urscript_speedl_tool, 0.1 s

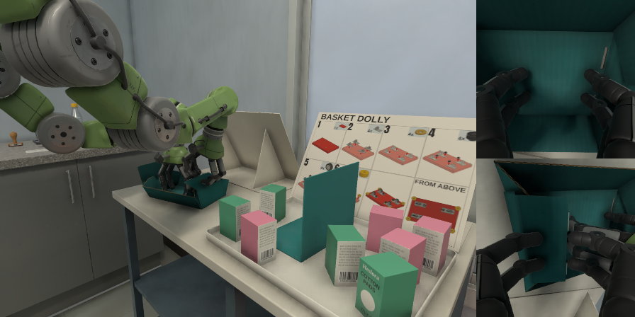R -121 255 811, -29 94 17, -82 -34 46, 28, tips 18 -22 130, 18 22 131, -18 23 131, -18 -22 130. L -201 303 859, 1 100 0, -87 0 50, 71, tips 19 44 147, 18 -44 147, -18 -43 147, -18 44 147. Base. Camera 320, 0 23 97, 100 1 0

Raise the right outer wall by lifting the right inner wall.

speedl(in_tool([0.000, 0.000, 0.000, 0.00, 0.00, 0.00]), a=5) # right
rq_move(195) # right
set_thumb([0.000, 0.000, 0.000]) # right
set_index([0.000, 0.000, 0.000]) # right
set_middle([0.000, 0.000, 0.000]) # right
set_ring([0.000, 0.000, 0.000]) # right
speedl(in_tool([0.000, 0.000, 0.000, 0.00, 0.00, 0.00]), a=5) # left
rq_move(98) # left
set_thumb([0.000, 0.000, 0.000]) # left
set_index([0.000, 0.000, 0.000]) # left
set_middle([0.000, 0.000, 0.000]) # left
set_ring([0.000, 0.000, 0.000]) # left
set_base([0.000, 0.000, 0.00])
